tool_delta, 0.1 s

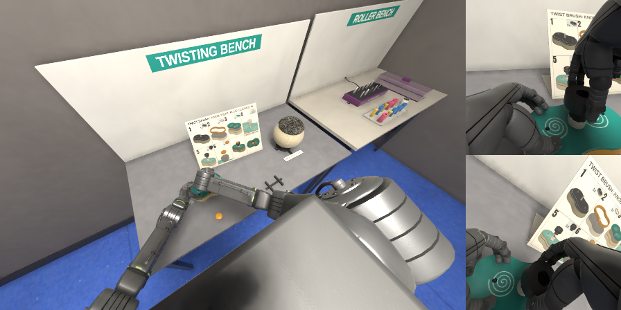R -133 687 374, 0 100 0, -14 0 99, 48, tips 9 7 104, 21 66 106, 6 68 106, -8 34 49, -18 33 44. L -178 723 345, 56 70 44, 54 10 -84, 42, tips 14 -12 104, 20 -67 105, 6 -66 105, -8 -34 56, -17 -33 50. Base. Head -31 52. Camera 790, 0 79 62, 100 0 0

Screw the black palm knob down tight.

R502499500500500448502t500498500i500502500m500501500r500500499l500499500 L493502506500499500501t489501500i500500500m499502500r499500500l500500500 B500500500 E500500
